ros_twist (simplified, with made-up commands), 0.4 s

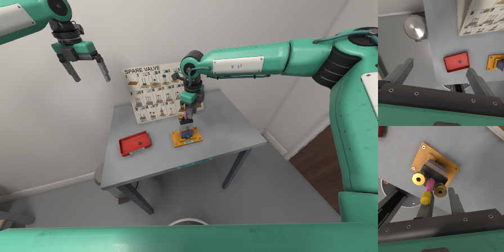R 566 -20 164, 0 0 -100, 85 -52 0, 30. L 625 378 302, 0 0 -100, 0 -100 0, 110. Camera 136 1 531, 69 -1 -72, -1 -100 0

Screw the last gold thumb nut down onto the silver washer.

right_twist: {linear: {x: 0.015, y: -0.001, z: 0.001}, angular: {x: 0.00, y: 0.01, z: 2.15}}
right_gripper: {position: 0.029}
left_twist: {linear: {x: 0.000, y: 0.000, z: 0.000}, angular: {x: 0.00, y: 0.00, z: 0.00}}
left_gripper: {position: 0.110}
